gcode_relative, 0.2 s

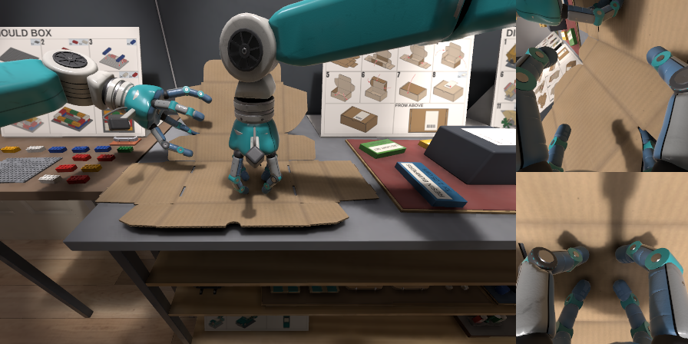R 448 6 15, 0 0 -100, 69 72 0, 39, tips 0 -26 123, 27 0 123, 0 26 123, -27 0 123. L 544 129 90, 7 -90 -43, -66 28 -70, 108, tips 0 61 123, 60 0 123, 0 -61 123, -67 0 122. Base. Head 0 36. Camera 163 0 241, 81 0 -58, 0 -100 0

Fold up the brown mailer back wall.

T1 G91 G1 X0.1 Y-0.1 Z0.3 A0.0 B0.0 C0.0 S42.9
T2 G91 G1 X-16.0 Y-0.7 Z-1.1 A1.7 B-5.5 C-3.2 S116.2
T2 M100 (thumb) 0.0 5.2 0.1
T2 M100 (index) 5.2 0.0 0.2
T2 M100 (middle) 0.0 -5.0 0.1
T2 M100 (ring) -4.3 0.0 1.4
